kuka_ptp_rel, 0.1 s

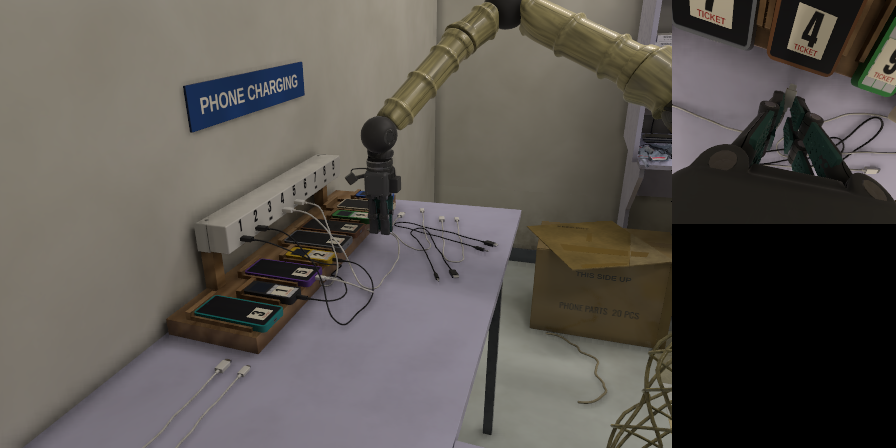R joints 134 48 21 104 -66 -54 58, 710 -431 862, 0 0 -100, -47 -88 0, 11. Torso joints 594. Base. Camera 901 799 1356, -6 -93 -36, -100 8 -5

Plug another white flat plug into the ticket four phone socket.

PTP_REL {A1 -0.27, A2 -0.06, A3 0.09, A4 -0.38, A5 0.12, A6 0.03, A7 -0.27}
GRIP(0.0)
